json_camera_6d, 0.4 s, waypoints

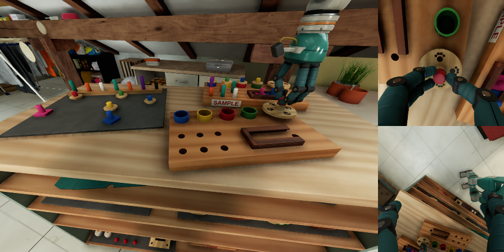R 386 -8 -157, 0 81 59, -85 31 -43, 126, tips 0 -75 146, 12 74 147, -12 74 147. L 265 -81 365, 0 81 58, -11 -58 81, 15, tips 0 16 146, 12 -15 147, -12 -17 147. Base. Head 46 36. Camera 237, 0 -81 -59
{"right": {"position": [0.386, -0.008, -0.157], "rotation": [0.535, 0.500, -0.682, -0.845, 0.313, -0.433], "gripper": 0.126, "thumb": [0.000, -0.075, 0.146], "index": [0.012, 0.074, 0.147], "middle": [-0.012, 0.074, 0.147]}, "left": {"position": [0.265, -0.081, 0.365], "rotation": [-0.994, 0.064, -0.089, -0.110, -0.581, 0.806], "gripper": 0.015, "thumb": [0.000, 0.016, 0.146], "index": [0.012, -0.015, 0.147], "middle": [-0.012, -0.017, 0.147]}, "base": [0.000, 0.000, 0.000], "head": [0.800, 0.627]}

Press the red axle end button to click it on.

{"right": {"position": [0.386, -0.007, -0.157], "rotation": [0.534, 0.500, -0.682, -0.845, 0.313, -0.433], "gripper": 0.126, "thumb": [0.000, -0.075, 0.146], "index": [0.012, 0.074, 0.147], "middle": [-0.012, 0.074, 0.147]}, "left": {"position": [0.265, -0.082, 0.364], "rotation": [-0.994, 0.065, -0.089, -0.110, -0.581, 0.806], "gripper": 0.020, "thumb": [0.000, 0.020, 0.146], "index": [0.012, -0.018, 0.147], "middle": [-0.012, -0.020, 0.147]}, "base": [0.000, 0.000, 0.000], "head": [0.798, 0.626]}
